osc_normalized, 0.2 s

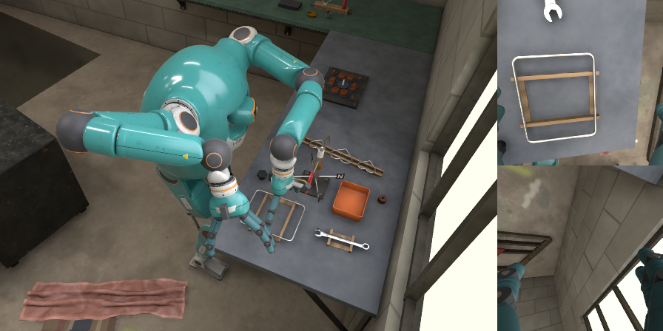R 368 -495 273, 41 -33 -85, 89 34 30, 126, tips 0 -75 146, 12 74 147, -12 74 147. L 390 -240 112, 11 -12 -99, -10 -99 10, 126, tips 0 92 134, 12 -91 136, -12 -91 136. Base. Camera 548 -903 1075, -25 61 -75, 92 40 2

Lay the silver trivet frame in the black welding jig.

[0.000, 0.000, 0.000, 0.000, 0.000, 0.000, -1.00, 0.000, 0.000, 0.000, 0.000, 0.000, 0.000, 0.000, 0.000, 0.000, 0.002, 0.118, -0.208, 0.099, 0.099, 0.080, -1.00, 0.000, 0.000, 0.000, 0.000, 0.000, 0.000, 0.000, 0.000, 0.000, 0.000, 0.000, 0.000]
